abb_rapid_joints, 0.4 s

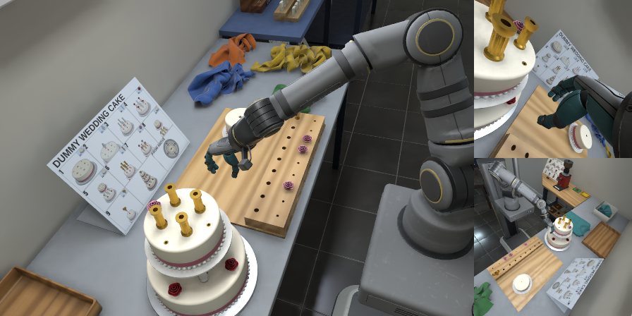R joints 53 31 71 113 107 -34 -118, 533 53 257, 3 0 -100, 100 -3 3, 40, tips 13 13 105, 20 65 106, 5 66 106. Torso joints 588. Base. Camera 183 552 902, 37 -60 -71, -90 -42 -11
MoveAbsJ [53.4,30.7,70.9,112.9,107.2,-33.5,-117.9], vmax, fine, tool0;
g_MoveTo 40.5;
Set_thumb [12.6,12.7,104.7];
Set_index [20.0,65.4,105.7];
Set_middle [5.3,66.1,105.8];
Set_torso [588.2];
Set_base [0.0,0.0,0.0];

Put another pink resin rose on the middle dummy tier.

MoveAbsJ [58.0,25.4,57.2,127.9,81.9,-19.4,-91.4], vmax, fine, tool0;
g_MoveTo 40.8;
Set_thumb [12.4,11.8,104.7];
Set_index [19.9,65.5,105.7];
Set_middle [5.2,66.2,105.8];
Set_base [-0.1,-0.1,0.0];
